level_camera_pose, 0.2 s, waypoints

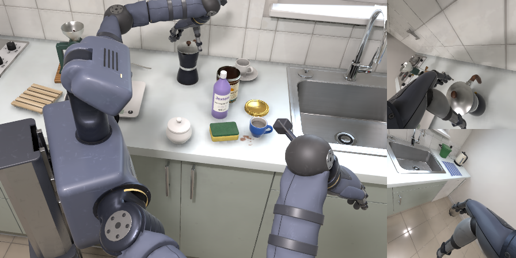R 290 639 470, 0 100 0, 93 0 37, 96, tips 15 -12 123, 21 106 124, 4 106 125, -13 107 122, -28 104 102. L 5 774 1315, 0 100 0, 77 0 -64, 96, tips 15 12 123, 21 -106 124, 4 -106 125, -12 -106 121, -27 -101 104. Base. Camera 948, 2 68 73, 100 -3 0
R572660368500600500593500537096t500500500i500500500m500500500r500500500l500500500 L501693579500600500577500436096t500500500i500500500m500500500r500500500l500500500 B500500500

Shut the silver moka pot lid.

L501697579500600500577500436096l499497498
